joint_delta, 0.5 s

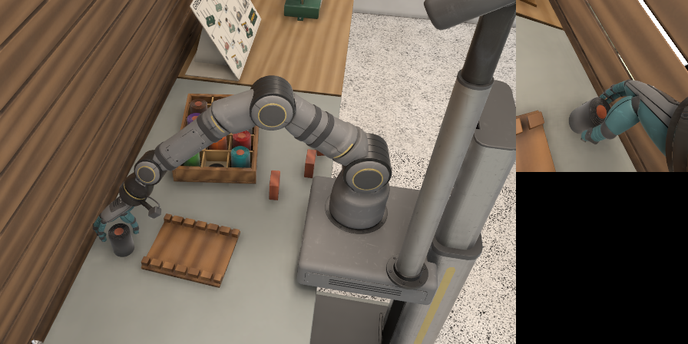R joints -7 46 6 84 18 16 -30, 614 151 862, 0 0 -100, 91 42 0, 64, tips 12 1 105, 18 77 105, 3 78 106. Torso joints 540. Base. Camera 135 865 1878, 13 -69 -71, -98 -19 0

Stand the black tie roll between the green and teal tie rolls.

R500500500500500500500486t500507500i500490500m500492500 B500500500
